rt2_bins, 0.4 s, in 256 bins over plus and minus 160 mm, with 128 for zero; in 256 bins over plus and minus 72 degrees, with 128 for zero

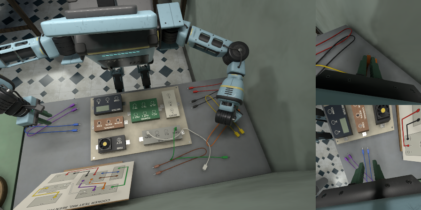R 400 -358 224, 0 18 -98, 100 0 1, 25. L 416 576 59, -43 67 -61, 84 54 0, 11. Base. Camera 719 82 932, -40 7 -91, 16 99 0

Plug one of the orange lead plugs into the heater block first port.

0 128 128 128 128 128 128 196 128 116 133 127 124 131 255 128 128 128
